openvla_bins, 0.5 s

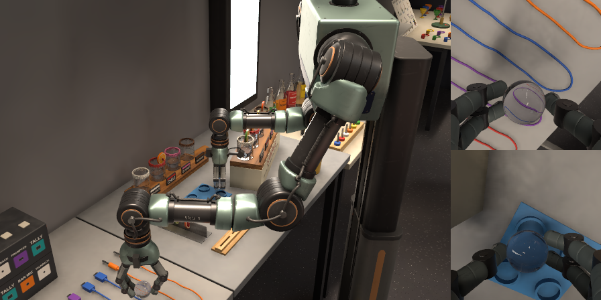R -19 112 1696, 0 88 48, -2 48 -88, 35, tips 0 -26 145, 12 26 147, -12 26 147. L -197 335 1173, 0 88 47, 100 1 -2, 35, tips 0 26 146, 12 -26 146, -12 -26 146. Base. Camera 970, 0 -88 -48

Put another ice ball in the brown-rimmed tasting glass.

79 70 162 128 147 139 42 128 128 128 128 128 128 128 128 128 128 128 128 128 128 128 42 128 128 128 128 128 128 128 128 128 128 128 128
